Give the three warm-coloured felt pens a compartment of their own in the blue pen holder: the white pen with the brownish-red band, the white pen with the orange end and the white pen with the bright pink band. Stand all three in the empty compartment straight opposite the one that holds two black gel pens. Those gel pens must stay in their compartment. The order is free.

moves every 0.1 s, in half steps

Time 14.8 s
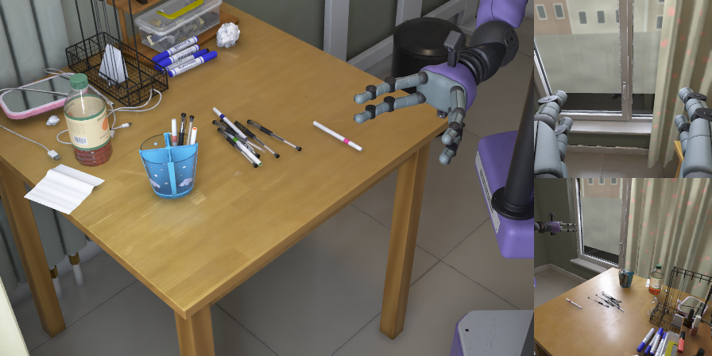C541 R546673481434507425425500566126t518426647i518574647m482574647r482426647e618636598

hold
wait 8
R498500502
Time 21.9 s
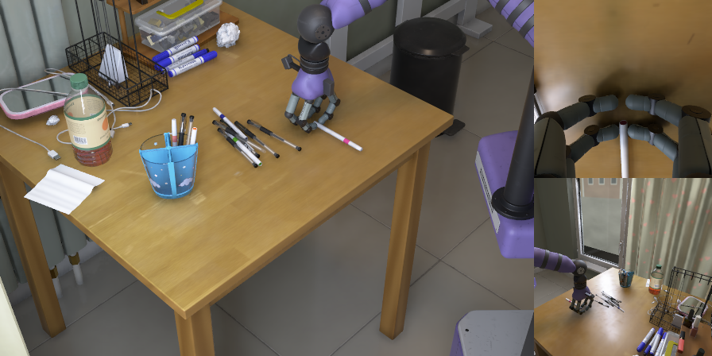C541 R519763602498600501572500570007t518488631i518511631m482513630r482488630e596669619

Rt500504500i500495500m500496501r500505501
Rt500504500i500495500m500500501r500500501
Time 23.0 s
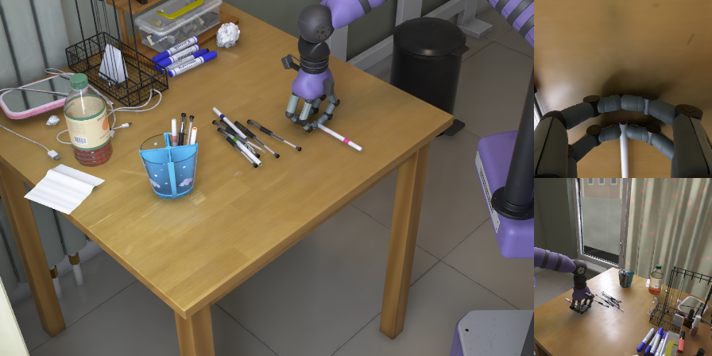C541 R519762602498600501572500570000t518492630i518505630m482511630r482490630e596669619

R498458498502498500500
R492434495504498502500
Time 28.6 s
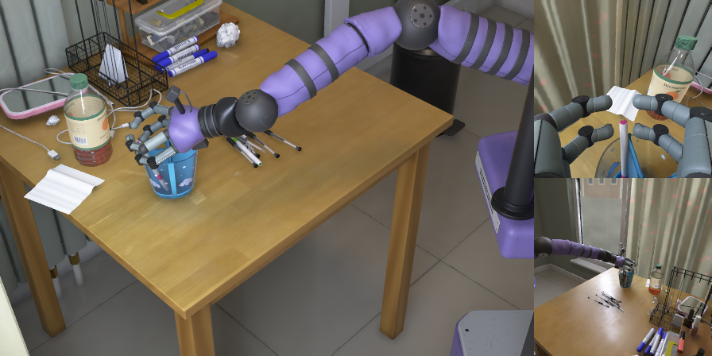C541 R433727545406533511508491599021t518482630i518518631m482519631r482481631e564683572

hold
hold
R494482499
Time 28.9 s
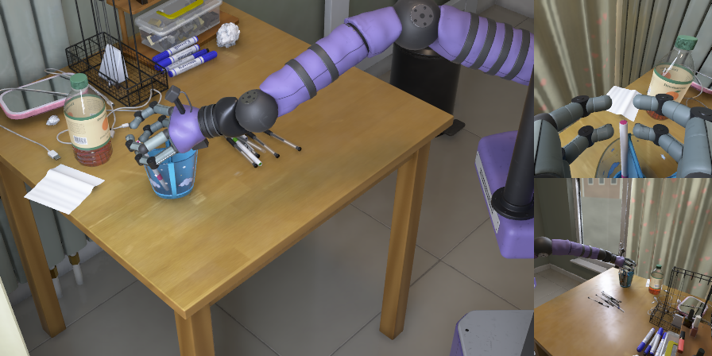C541 R433727545406533511508491599021t518482630i518518631m482519631r482481631e564683572

R492466501498500498500
R502462516490500495500
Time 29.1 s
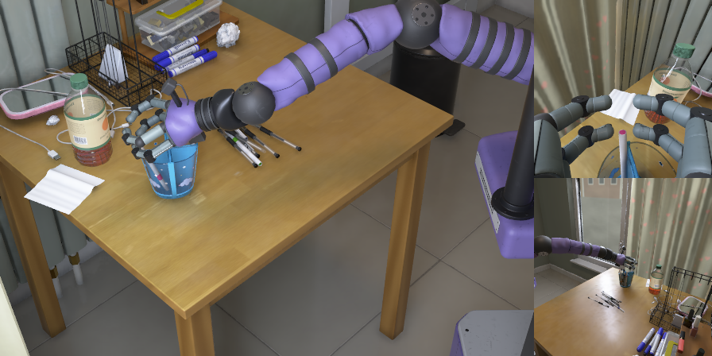C541 R432723545407534510508492599021t518482630i518518631m482519631r482481631e564682571

R519466534481498490500
R533478549475496488500
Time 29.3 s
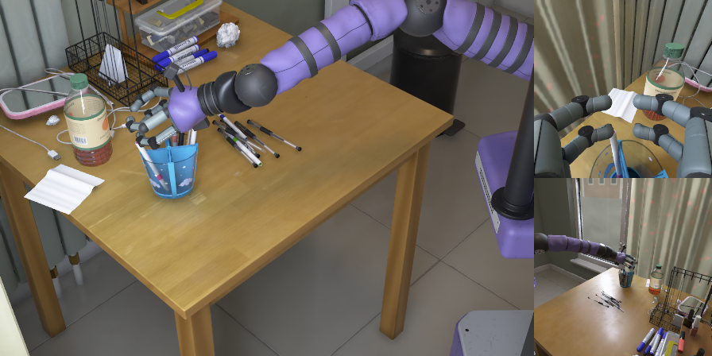C541 R435720550408538507507500600021t518482630i518518631m482519631r482481631e566678575

R545492555473496485500
R547500555473498485500
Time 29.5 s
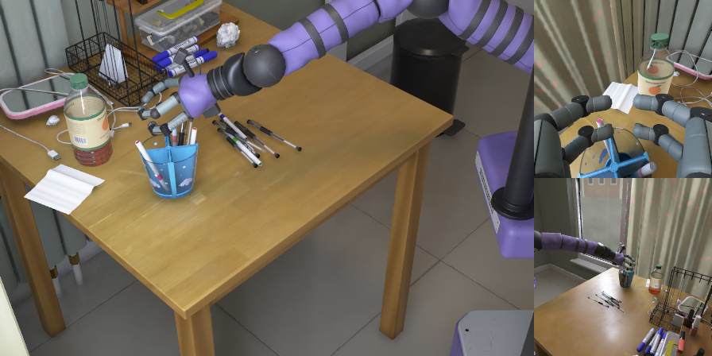C541 R440720556410544501506510599021t518482630i518518631m482519631r482481631e570673583

R541500550475498486500
R532502539481498488500
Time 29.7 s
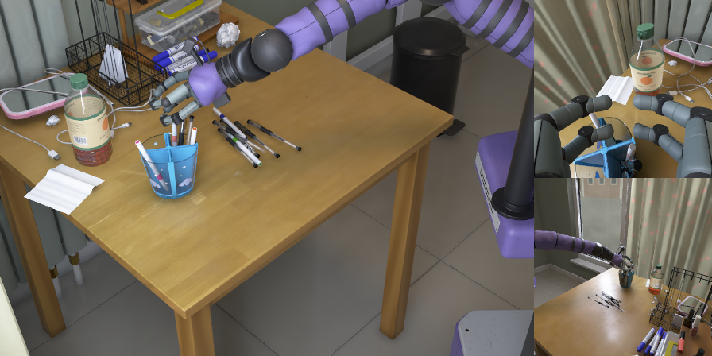C541 R444720561412548497507518598021t518482630i518518631m482519631r482481631e574670589

R522500526487498493500
R511500513
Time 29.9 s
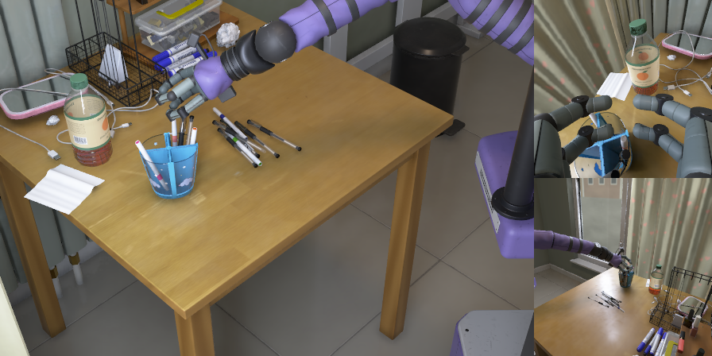C541 R446720563413550494506523597021t518482630i518518631m482519631r482481631e577669592

R504500504498500498500
hold
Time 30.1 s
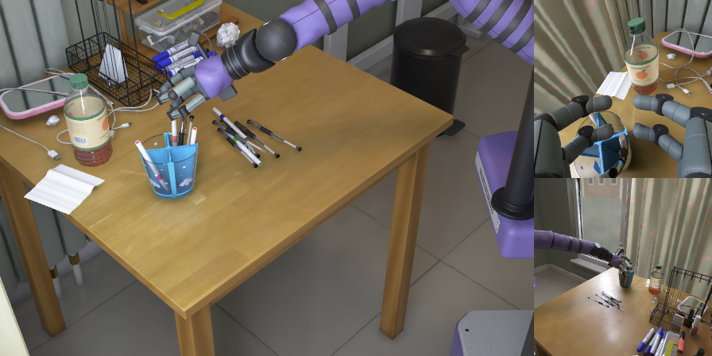C541 R446720563414550494507523597021t518482630i518518631m482519631r482481631e577668593

hold
R499512494502498500500
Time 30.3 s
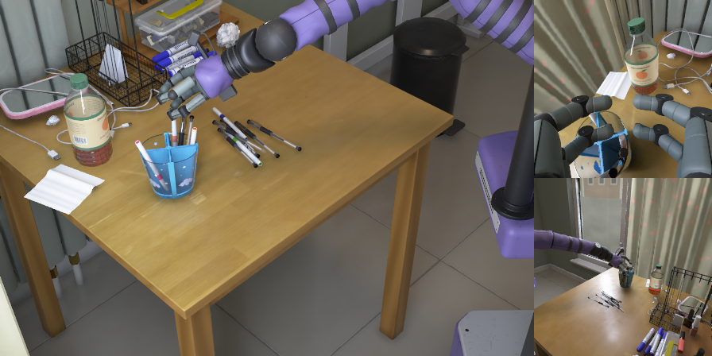C541 R446720563414550494506523597021t518482630i518518631m482519631r482481631e577668593

R499524490
R499528490502498500500
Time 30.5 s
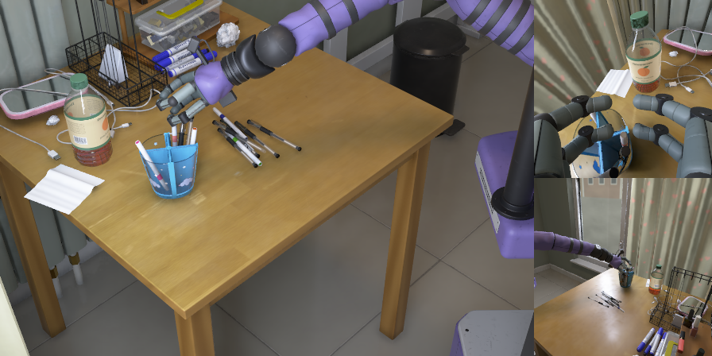C541 R446723562414550494505522597021t518482630i518518631m482519631r482481631e576670593

R501524494
R500520496
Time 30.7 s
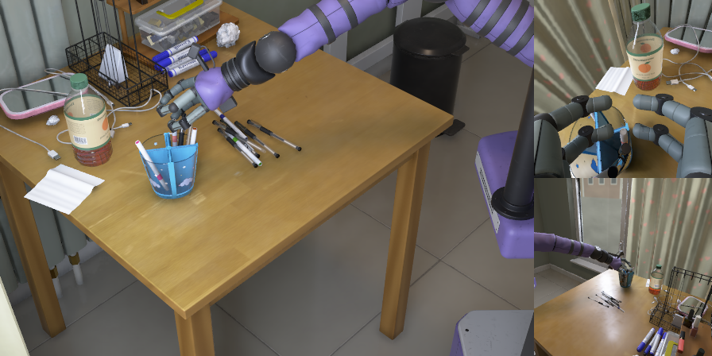C541 R446726561414550494505521598021t518482630i518518631m482519631r482481631e576671593

R500516496
hold
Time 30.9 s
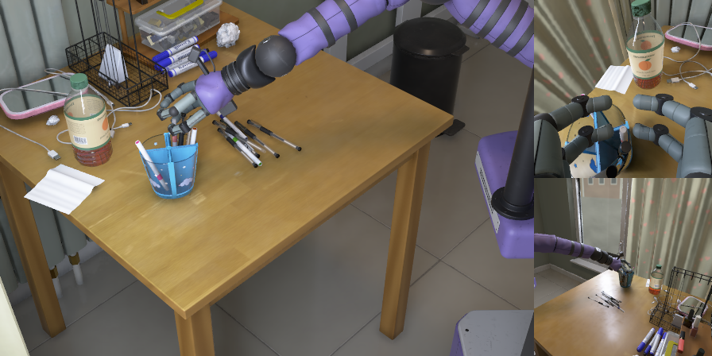C541 R446728561414550494505521598021t518482630i518518631m482519631r482481631e575672593

R500502498
hold
R500500500
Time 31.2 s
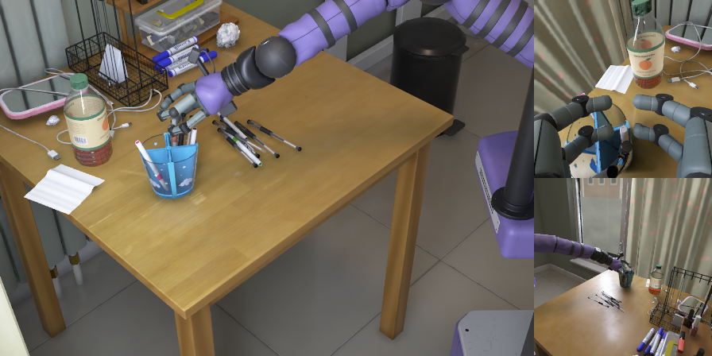C541 R446728561414550494505521598021t518482630i518518631m482519631r482481631e575672593

Rt500504500i500497500m500497500r500503500
Rt500506500i500495500m500495500r500505500
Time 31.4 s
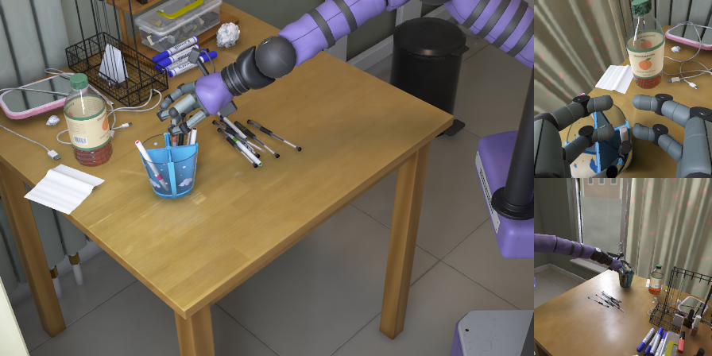C541 R446728561414550494505521598018t518484630i518517631m482517631r482483631e575672593

Ri500495500m500495500r500505500
Rt500503500i500495500m500495500r500505500
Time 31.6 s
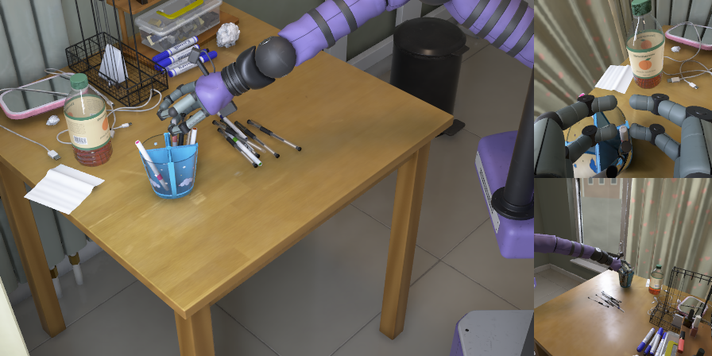C541 R446728561414550494505521598011t518487630i518514631m482514631r482486631e575672593

Rt500502500i500495500m500495500r500505500
Rt500503500i500495500m500495500r500505500
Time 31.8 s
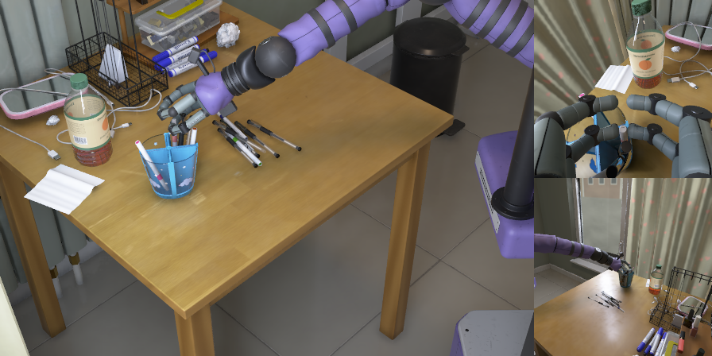C541 R446728561414550494505521598007t518488630i518511631m482511631r482489631e575672593

Rt500503500i500495500m500495500r500505500
Rt500504500i500495500m500500499r500500499
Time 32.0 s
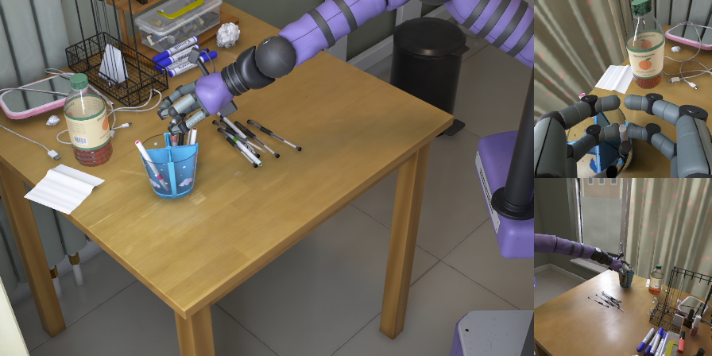C541 R446728561414550494505521598002t518490631i518508631m482511632r482489632e575672593

Rt500504500i500495500m500501499r500499499
Rt500504500
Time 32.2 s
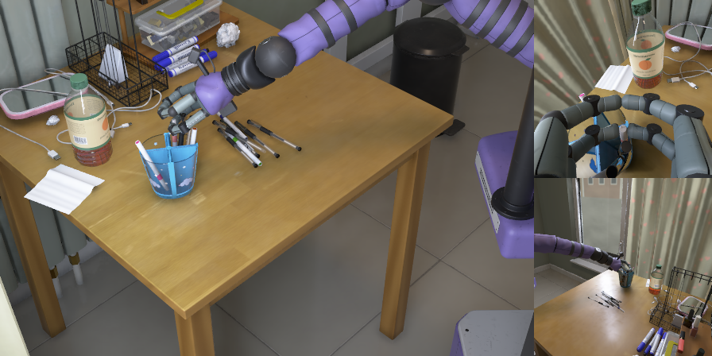C541 R446728561414550494505521598000t518493631i518506631m482512631r482488631e575672593

R500498500t500499499i500499499m500498499r500502499
R500488502t500500498i500497497m500495498r500504498
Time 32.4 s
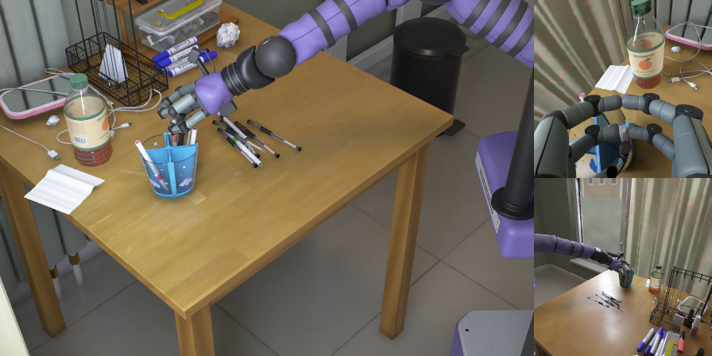C541 R446727561414550494505521598000t518492631i518506631m482511631r482489630e575672593

R502476504
R503460508t500503499i500496498m500495498r500505498
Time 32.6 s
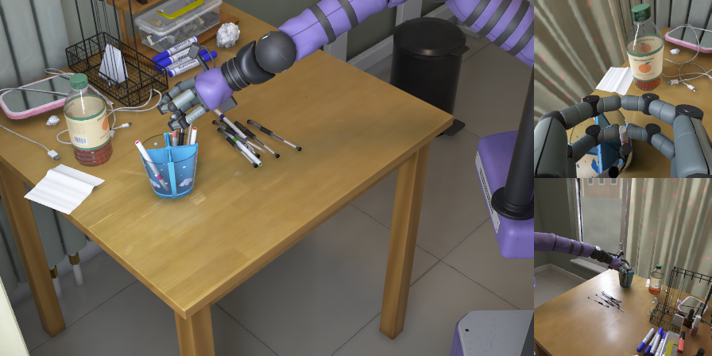C541 R446724562414550494505521598000t518492630i518505630m482510630r482489630e576671592

R501448512t500502500i500497499m500497499r500504499
R503436514
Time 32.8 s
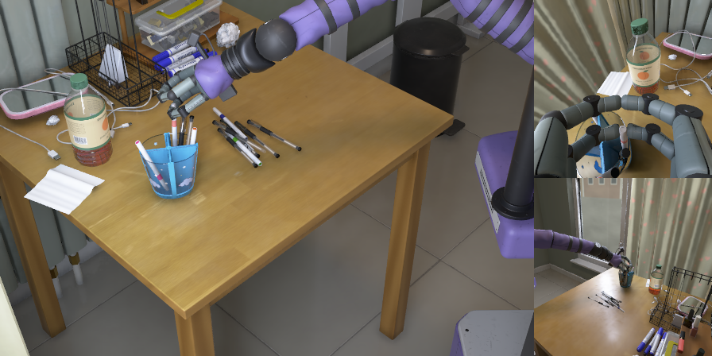C541 R446718563414550494505521598000t518492630i518505630m482510631r482490630e577668592

R503430514
R503428514t500501499
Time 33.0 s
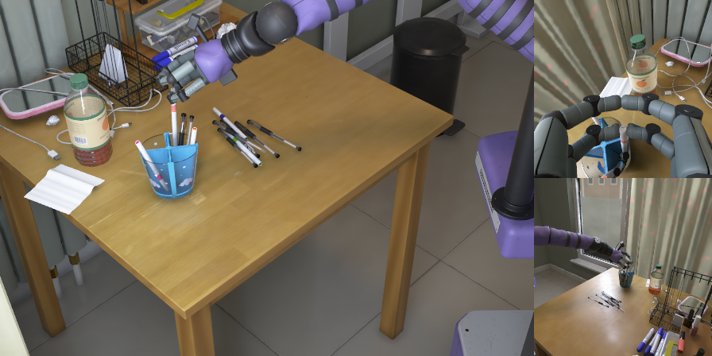C541 R447710565414550494505521598000t518492630i518505630m482510631r482490631e579665593

R501432512
R503446512
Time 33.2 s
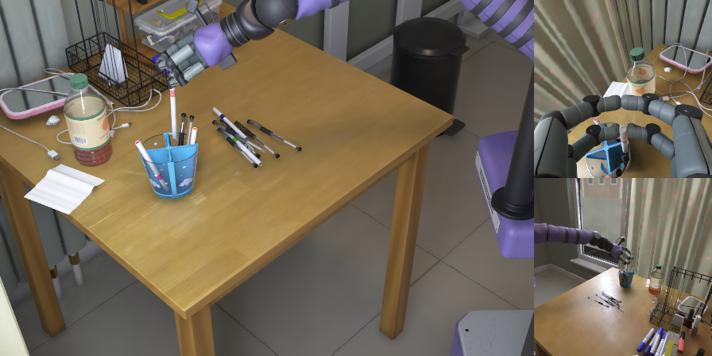C541 R447703566414550494505521598000t518492630i518505630m482510631r482490631e580664594

R501462508
R500480504
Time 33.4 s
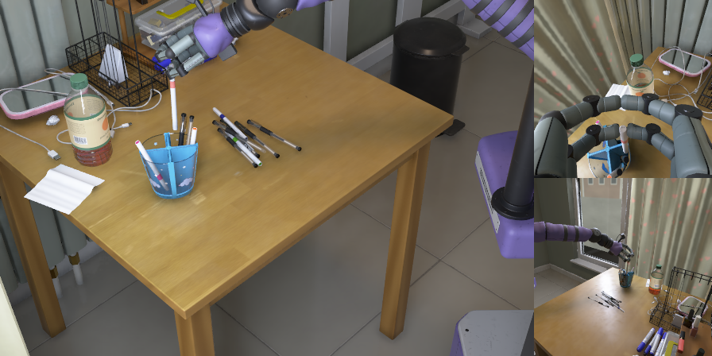C541 R447699567414550494505521598000t518492630i518505630m482510631r482490631e581664594

hold
hold
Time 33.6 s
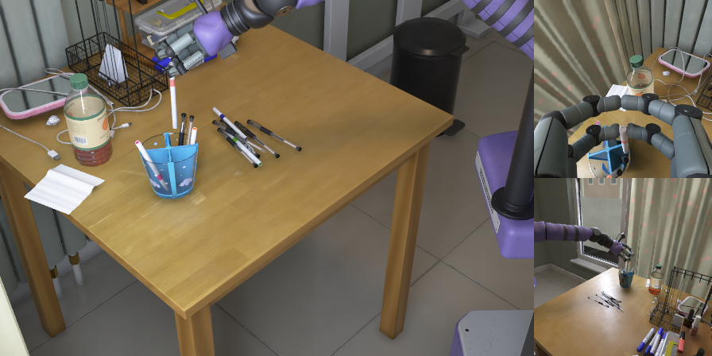C541 R447699567414550494505521598000t518492630i518505630m482510631r482490631e581663594

hold
hold
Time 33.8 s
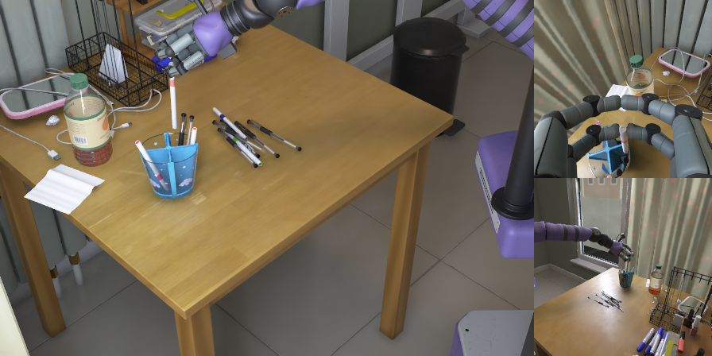C541 R447699567414550494505521598000t518492630i518505630m482510631r482490631e581664594

hold
hold
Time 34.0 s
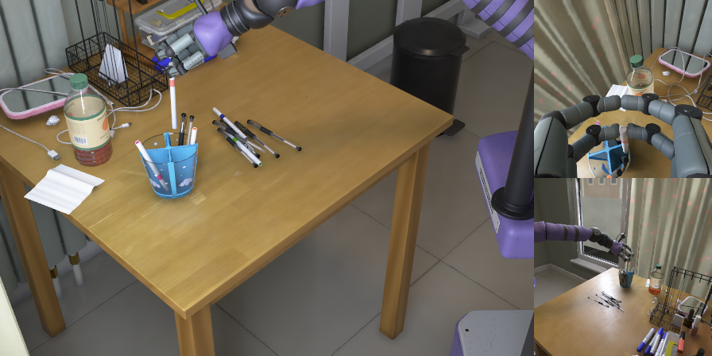C541 R447699567414550494505521598000t518492630i518505630m482510631r482490631e581664594

R498498478508498501500
R493498449516496500500
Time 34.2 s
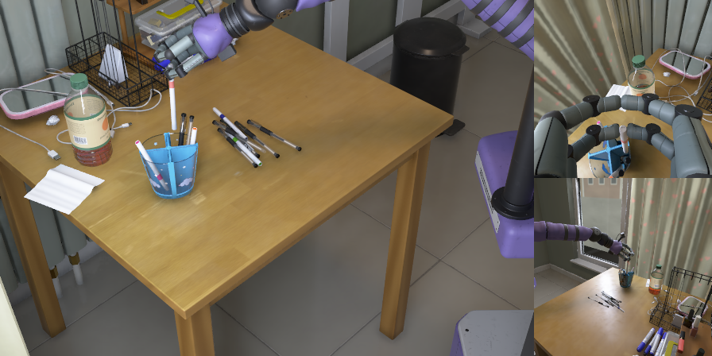C541 R447699564414550495504517598000t518492630i518505630m482511631r482490631e581663593

R487496420524494500500
R485496406530492501500
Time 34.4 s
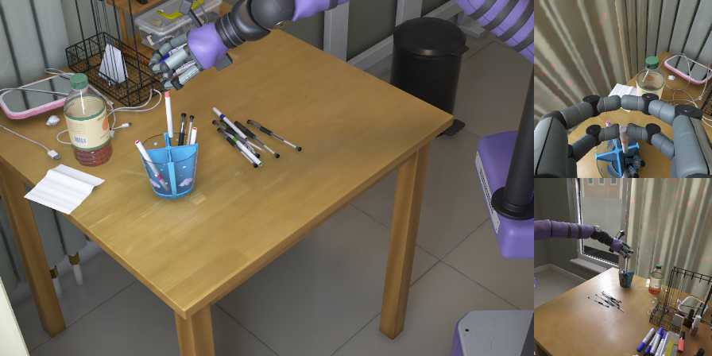C541 R445699555414551497501507600000t518492630i518505630m482511631r482490631e578663587

R486496398532492499500
R487500404530492499500
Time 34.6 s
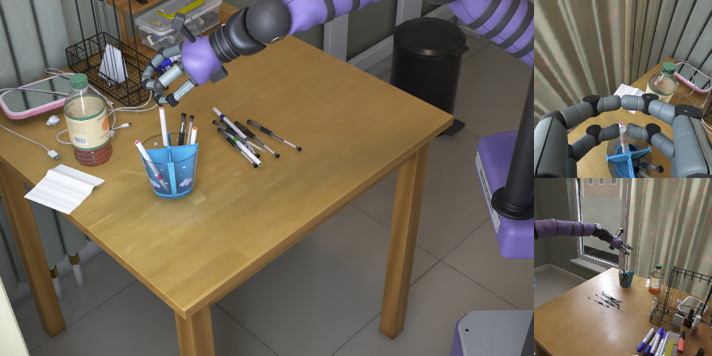C541 R443699543414551501498495600000t518492630i518505630m482511631r482490631e574664578

R490516437520494500500
R495534471510498501500
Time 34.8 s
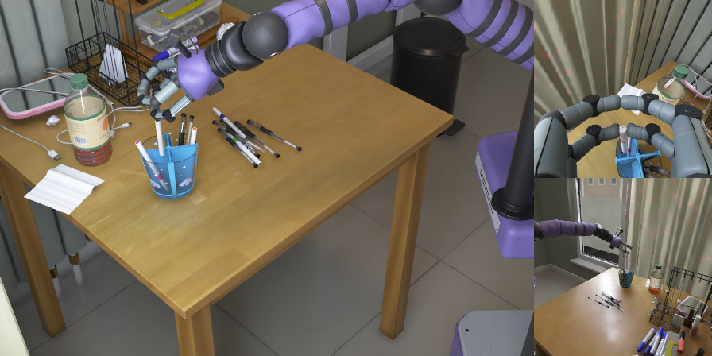C541 R442701538414551502496489599000t518492630i518505630m482511631r482490631e572665572

R498546496504500500500
R502554500
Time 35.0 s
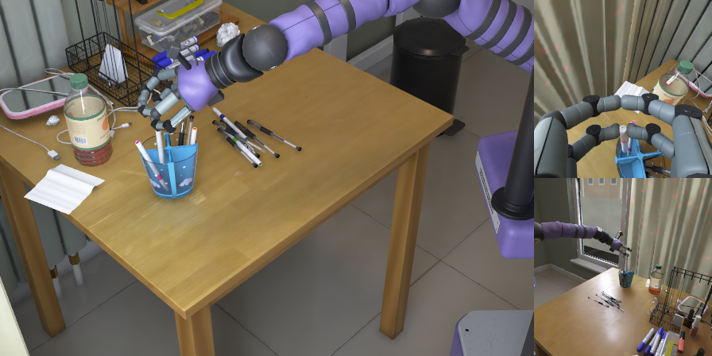C541 R442707537414551503496488599000t518492630i518505630m482511631r482490631e571667571

R504560504
R505564507
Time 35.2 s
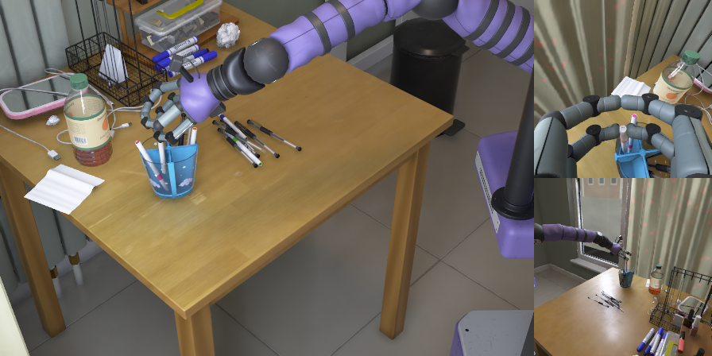C541 R443714538414551503496488599000t518492630i518505630m482511631r482490631e571668572

R506562505
R504558504
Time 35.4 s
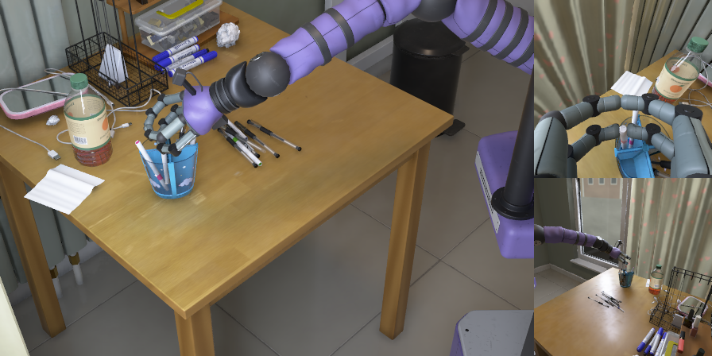C541 R443721538414551503496488599000t518492630i518505630m482511631r482490631e570669572

R502546504e491518507
R502532502e493516507
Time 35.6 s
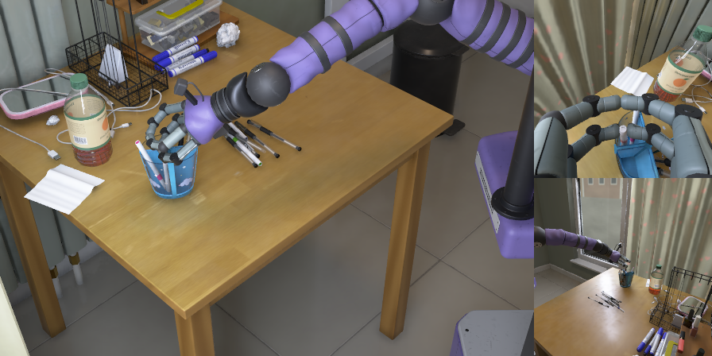C541 R443725539414551503496488599000t518492630i518505630m482511631r482490631e569671573

R502514502
R500502500
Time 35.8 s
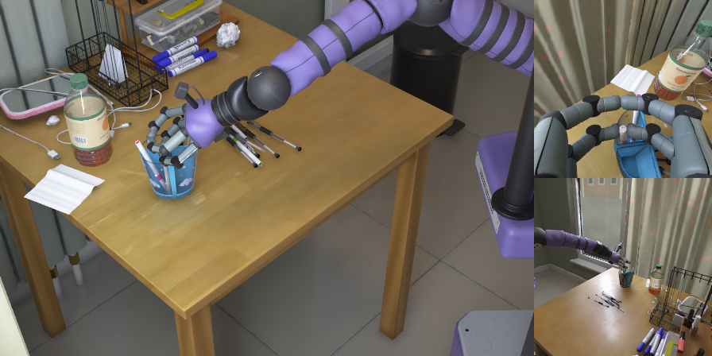C541 R443726539414551503496488599000t518492630i518505630m482511631r482490631e569672573

hold
R500500500
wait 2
Rt500499500i500501499m500499499r500501499
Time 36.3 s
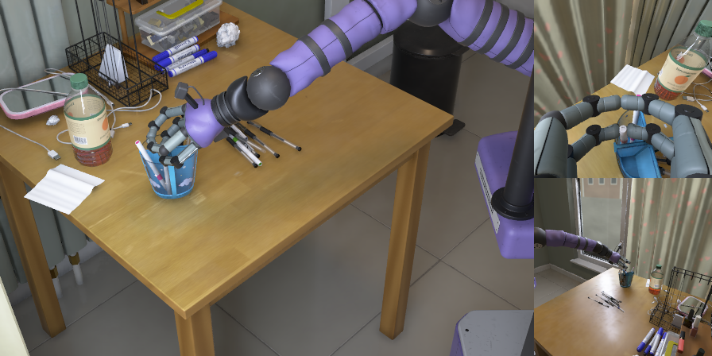C541 R443727539414551503496488599000t518492630i518505630m482511631r482490631e569672573

Rt500493501i500508500m500504500r500496500
Rt500490502i500513500m500507500r500492500
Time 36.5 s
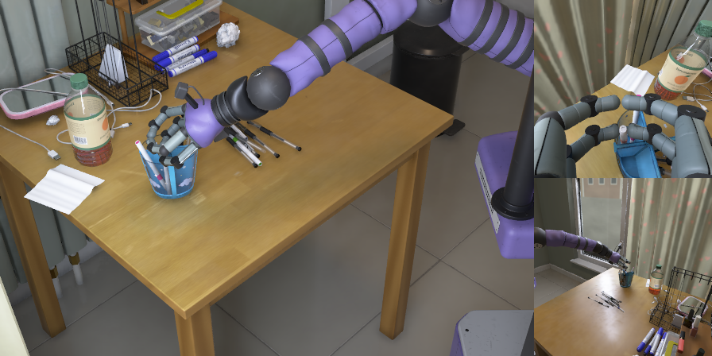C541 R443727539414551503496488599001t518490630i518507630m482512631r482489631e569672573

Rt500492500m500507500r500492500
Rr500495500
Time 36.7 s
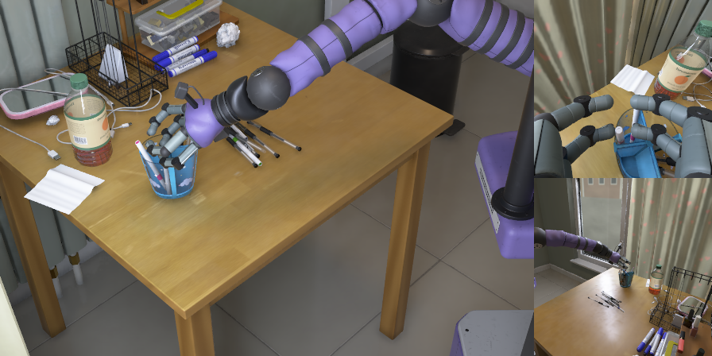C541 R443726539414551503496488599018t518483631i518517630m482517631r482482631e569672573

hold
hold
